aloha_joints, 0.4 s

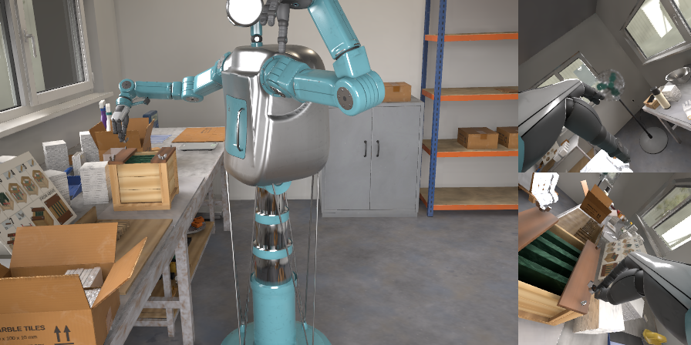R joints 31 66 -13 60 102 -83 -76, 432 -541 249, 4 5 -100, 61 79 7, 0, tips 15 41 125, 17 54 126, 6 44 63. L joints -48 77 128 127 64 -115 38, 215 563 652, 40 32 -86, -57 -64 -51, 96, tips 15 12 123, 21 -106 124, 4 -106 125. Torso joints 427. Base. Camera 653 1566 666, -35 -90 -27, -93 37 -3
[-0.829, 1.343, 2.225, 2.209, 1.122, -2.010, 0.669, 1.00, 0.015, 0.012, 0.123, 0.021, -0.106, 0.124, 0.004, -0.106, 0.125, 0.549, 1.152, -0.219, 1.048, 1.787, -1.455, -1.318, 0.00, 0.015, 0.041, 0.125, 0.017, 0.054, 0.126, 0.006, 0.044, 0.063, 0.427, 0.000, 0.000, 0.000]

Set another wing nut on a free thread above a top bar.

[-0.830, 1.343, 2.225, 2.209, 1.121, -2.010, 0.669, 1.00, 0.015, 0.012, 0.123, 0.021, -0.106, 0.124, 0.004, -0.106, 0.125, 0.639, 1.123, -0.254, 0.924, 1.745, -1.516, -1.406, 0.00, 0.017, 0.050, 0.122, 0.017, 0.044, 0.123, 0.006, 0.044, 0.063, 0.427, 0.000, 0.000, 0.000]
